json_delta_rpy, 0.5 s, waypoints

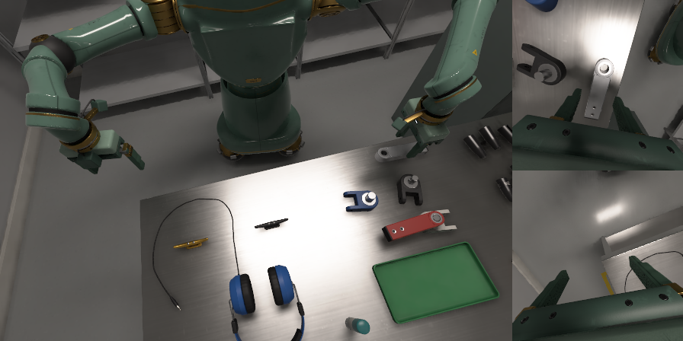R 610 -355 129, 0 0 -100, 0 100 0, 110. L 578 401 61, 0 1 -100, -99 -11 0, 58. Camera 941 16 684, -46 -4 -89, 6 100 -7

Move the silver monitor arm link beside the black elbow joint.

{"right": {"position": {"x": -0.1, "y": -0.1, "z": 0.1}}, "left": {"position": {"x": -3.5, "y": 2.5, "z": -42.8}, "rotation": {"roll": 0.0, "pitch": 0.0, "yaw": -0.5}}}
